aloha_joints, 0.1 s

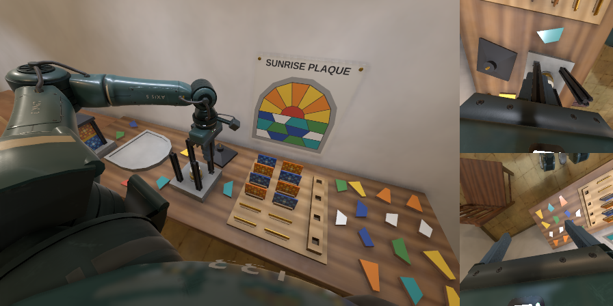R joints -13 131 35 103 -47 95 -147, 373 -304 393, 0 0 -100, 0 100 0, 110. L joints 109 78 -117 115 -90 81 -42, 382 374 121, 0 0 -100, -98 -22 0, 16. Torso joints 405. Base. Head 39 42. Camera 94 52 519, 57 46 -68, 63 -78 0
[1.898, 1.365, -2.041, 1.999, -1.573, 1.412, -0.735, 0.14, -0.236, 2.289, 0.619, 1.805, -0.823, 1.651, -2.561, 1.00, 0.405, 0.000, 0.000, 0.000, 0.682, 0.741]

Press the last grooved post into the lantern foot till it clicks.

[1.891, 1.361, -2.043, 1.997, -1.577, 1.402, -0.732, 0.00, -0.235, 2.289, 0.619, 1.805, -0.824, 1.651, -2.561, 1.00, 0.405, 0.000, 0.000, 0.000, 0.681, 0.741]
